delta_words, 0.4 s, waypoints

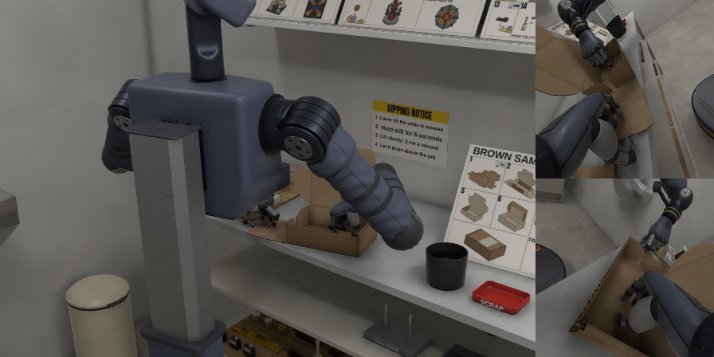R 172 860 1772, 0 100 2, -87 0 48, 13, tips 14 27 124, 15 66 125, 7 44 74, -10 40 66, -21 39 60. L -56 876 1899, 8 100 -3, -91 8 40, 25, tips 15 -19 110, 17 -74 107, 6 -44 74, -10 -40 65, -21 -39 59. Base. Camera 878, -2 36 93, 100 4 0

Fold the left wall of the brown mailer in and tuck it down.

R left 3 down 18 near 1 tipnear 1 close 3t501506499i498506501m500500500r500500500l500500500 L right 14 down 2 near 6 tipaway 0 open 5t500505496i499496501m500500501r500500501l500500501 B500500500
